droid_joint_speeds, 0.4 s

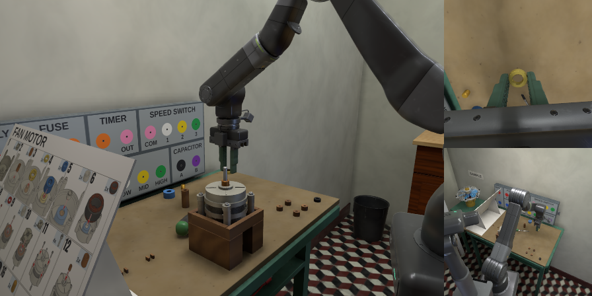R joints 14 52 73 0 55 -88, 604 -203 99, 0 0 -100, -96 28 0, 28. Torso joints 503. Base. Camera 243 608 381, 41 -88 -24, -91 -42 -1

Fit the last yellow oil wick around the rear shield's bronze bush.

[-0.35, -0.39, 0.42, -0.03, -0.01, 0.36, 0.99, 0.000, 0.000, 0.000, 0.000]
